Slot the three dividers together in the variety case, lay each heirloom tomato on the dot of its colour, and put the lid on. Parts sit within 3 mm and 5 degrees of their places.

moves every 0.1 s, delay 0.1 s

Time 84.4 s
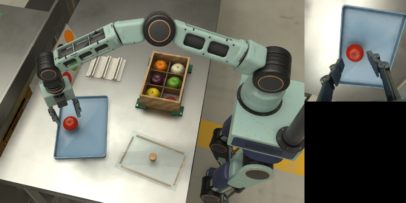C557 R420768414501600500591500542064e503675431

hold
R500504500
R499512501
R499518501
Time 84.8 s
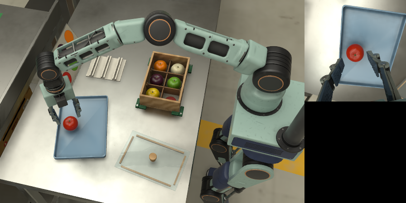C557 R420769415500600500591500542064e503676431

R500518501
R500513501
hold
R500501500
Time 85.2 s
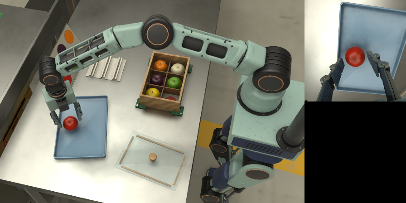C557 R420775415500600500591500542064e502679431

R500500500500500500481
R500500500
hold
hold
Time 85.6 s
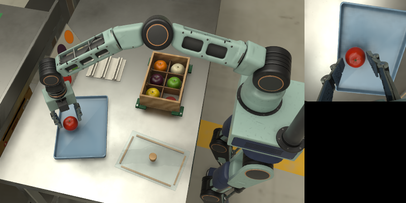C557 R420776415500600500591500542057e502680431

hold
hold
hold
hold
R500494500
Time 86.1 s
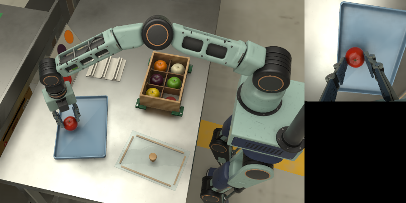C557 R420776415500600500591500542047e502679431

R501486500
R502473501e505485504
R504464502e507480506
R513459504500499500500e514468511
